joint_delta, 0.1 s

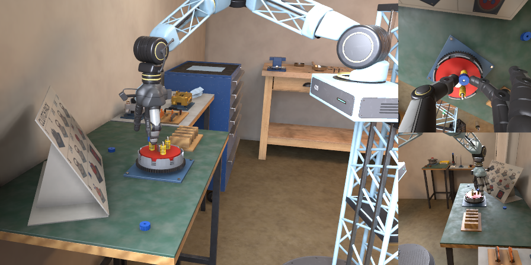R joints 42 66 63 102 110 -61 -56, 732 1 965, 0 0 -100, 27 -96 0, 20, tips 0 -24 176, 30 104 172, 0 19 177, -30 100 174. Torso joints 630. Base. Camera 664 1191 1353, -7 -95 -30, -100 6 3

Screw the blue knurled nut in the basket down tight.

R487478474499524521710485t500509497i500497501m500489496r500497502 B500500500
